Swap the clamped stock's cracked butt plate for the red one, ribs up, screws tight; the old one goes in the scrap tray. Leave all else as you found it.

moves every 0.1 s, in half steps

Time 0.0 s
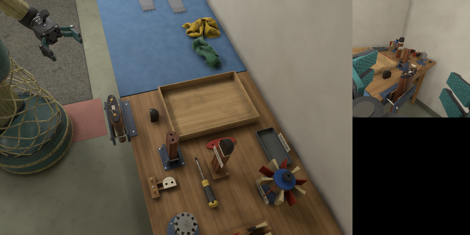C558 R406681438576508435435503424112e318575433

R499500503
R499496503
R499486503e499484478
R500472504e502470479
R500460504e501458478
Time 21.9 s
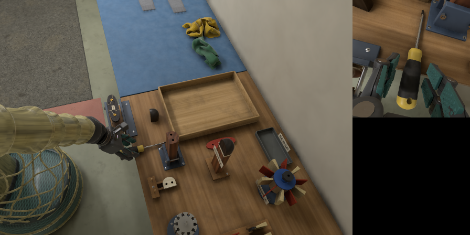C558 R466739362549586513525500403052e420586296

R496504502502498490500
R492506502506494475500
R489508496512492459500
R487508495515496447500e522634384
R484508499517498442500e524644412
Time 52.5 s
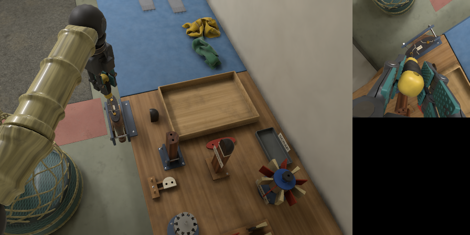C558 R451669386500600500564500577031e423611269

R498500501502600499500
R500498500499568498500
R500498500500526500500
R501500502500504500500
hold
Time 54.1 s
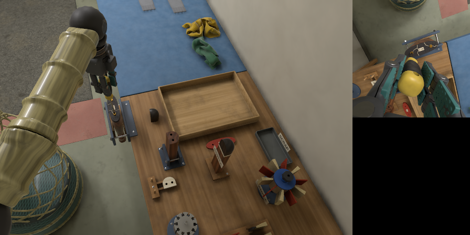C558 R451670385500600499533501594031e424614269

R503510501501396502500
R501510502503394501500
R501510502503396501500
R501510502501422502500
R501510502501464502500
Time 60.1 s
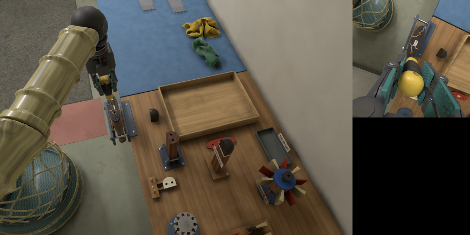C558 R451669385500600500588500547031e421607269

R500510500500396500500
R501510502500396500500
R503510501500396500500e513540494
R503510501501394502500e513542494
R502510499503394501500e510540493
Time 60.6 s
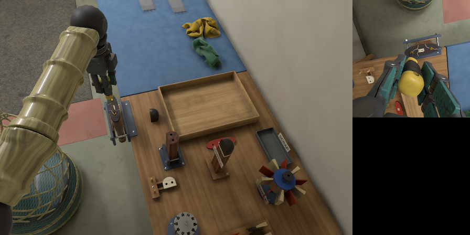C558 R451669385500600499510501599031e424614269

R500510500503396501500e509540491
R501510502503396501500e509536496
R501510502501412502500e508530498
R501510502501452502500
hold
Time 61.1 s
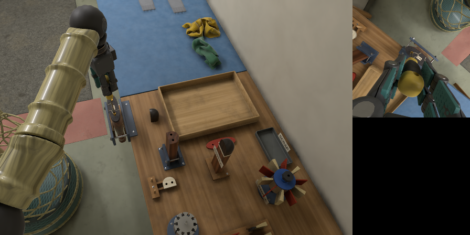C558 R452669385501600499438502578031e426620269

hold
R500496500
R501486502503506503500
R499486503503542501500
R498492501502582499500
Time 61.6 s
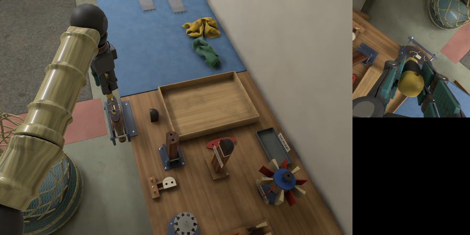C558 R452668385500600500441500581031e425619269

R500498500500600500500e491474500
R502500499500602500500
R502500499500602500500
R498498501502602499500e490470502
R499498503502602499500
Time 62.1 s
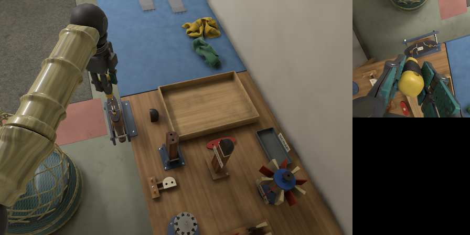C558 R452667385500600500539500592031e423611269

R501500502500604500500
R502500499500604500500e489470505
R500500500500602500500
R498500501502602499500
R501500502502604499500
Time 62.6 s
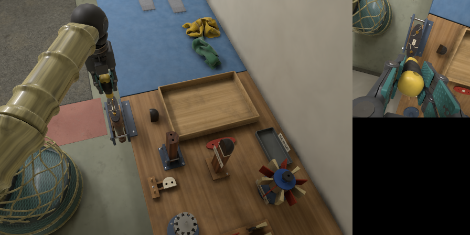C558 R452668385500600500598500519031e419602270

R501500502500606500500
R501500502500608500500e485464511
R500500500500608500500
R500498500500608500500
R500498500500608500500
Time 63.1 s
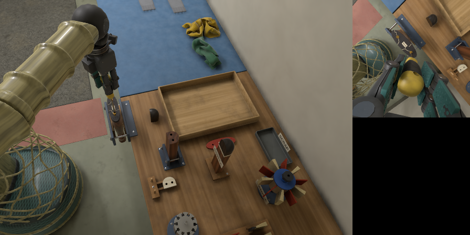C558 R452668385500600500575500434031e415591273

R499500503500606500500e481458515
R501500502499606498500
R500498500499608498500
R498498501500608500500e476456520
R498498501500608500500
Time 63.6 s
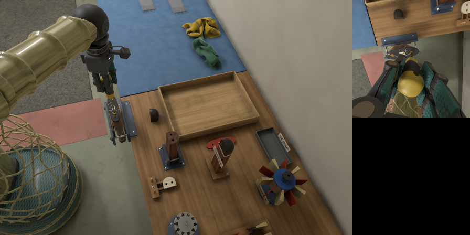C558 R452668386500600500473500404031e409579278

R500500500500608500500
R500498500499610498500
R500498500499590498500
R500498500499546498500
R500500500500514500500
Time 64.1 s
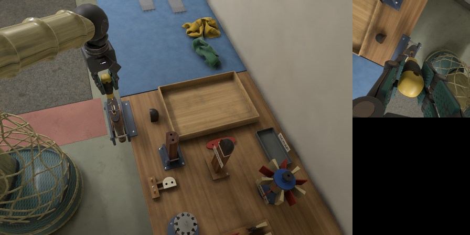C558 R452668386500600500411500454031e401567286

hold
hold
R499502503
R499506503
R500510500
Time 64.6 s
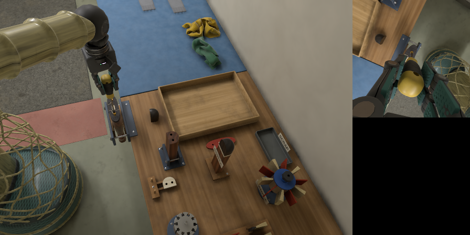C558 R452669386500600500411500455031e402567286

R500514500500492500500
R498514501500452500500e524534480
R498512501501410502500
R501512497502392504500
R501512497501390502500
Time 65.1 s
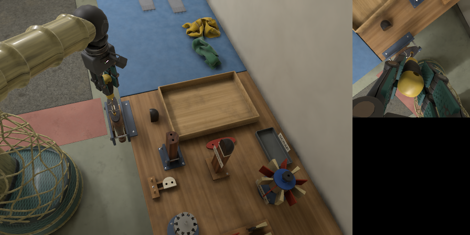C558 R452669386500600500448500415031e407575281

R499512498500390500500
R498512501498390501500
R500512500499390503500
R501510497499392503500
R501510497500392500500
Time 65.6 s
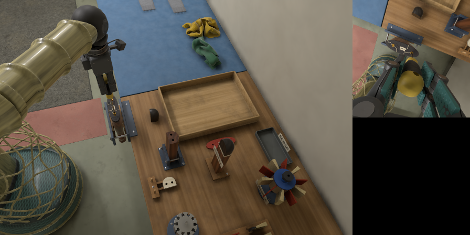C558 R452669386500600500536500407031e413588274

R499510498500390500500e523552483
R502510499498390501500e525552487
R502510499498390501500e521548488
R502510499500392500500e517544488
R499510498500394500500e516540491
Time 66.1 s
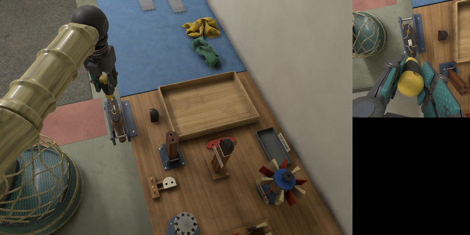C558 R452669386499600500600501492031e418600271

R500510500500394500500e517544488
R500510500500394500500
R502510499500396500500
R500510500500396500500
R501510502500394500500
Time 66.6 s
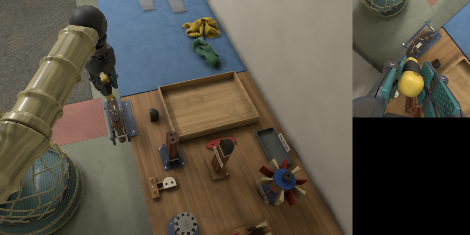C558 R451669385500600500570500572031e422609269

R501510502501394502500
R503510501501396502500e513542494
R501510502503396501500e513544494
R501510502503396503500e510540493
R501510502502396504500e511538495
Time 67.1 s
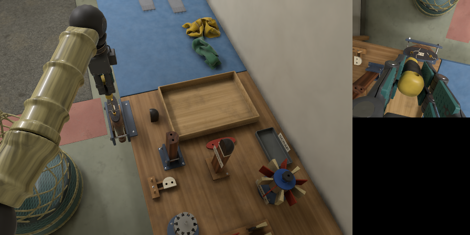C558 R451669385501600499479501598031e425617269

R501510502502414504500e509534496
R499510503503456503500
hold
hold
R499510503502498504500
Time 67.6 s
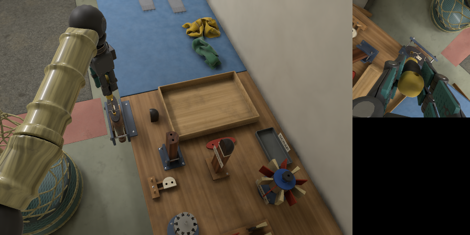C558 R451669385501600499436501577031e426620269

hold
hold
R498496501
R498486501503508503500
R499484503503544503500
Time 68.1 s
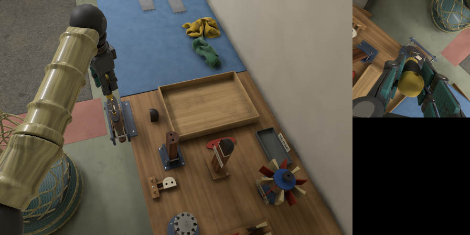C558 R451668385500600500438500578031e425619269

R500492500501582502500
R500498500500598500500e492474502
R501500502500602500500
R501500502500602500500
R500500500499602498500
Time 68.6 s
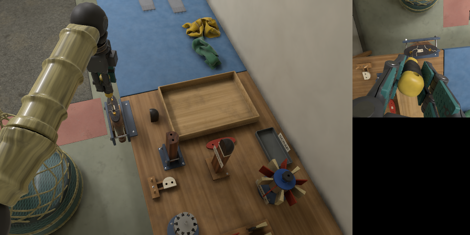C558 R452667385499600500520500598031e423612269

R500500500499604498500e488468503
R501500502502604499500
R501500502502602499500
R500498500500602500500
R498498501500602500500e487468506
